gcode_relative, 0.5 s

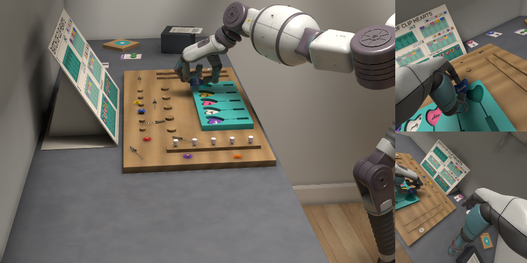R 537 -546 283, 0 0 -100, 100 0 0, 119, tips 21 -14 152, 30 130 154, 6 130 155. L 682 -256 54, -6 -21 -98, -90 44 -4, 16, tips 24 -32 134, 26 -81 135, 8 -55 82. Camera 1542 1374 696, -43 -81 -40, -88 47 0

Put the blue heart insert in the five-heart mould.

T2 G91 G1 X-31.4 Y-15.3 Z-9.0 A-2.8 B1.1 C-1.4 S12.0
T2 M100 (index) 0.0 -0.6 0.2
T2 M100 (middle) 0.0 1.0 1.0
